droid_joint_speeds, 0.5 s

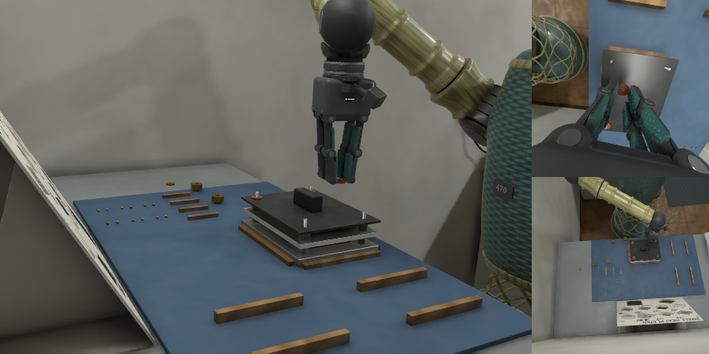R joints 129 16 67 104 -55 -74 -17, 624 112 134, 0 -1 -100, 100 3 0, 19. Torso joints 420. Base. Camera 990 931 342, -28 -93 -24, -96 28 3

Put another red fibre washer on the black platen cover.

[-0.04, -0.11, 0.06, 0.02, -0.02, 0.04, -0.17, 0.86, 0.000, 0.000, 0.000, 0.000]
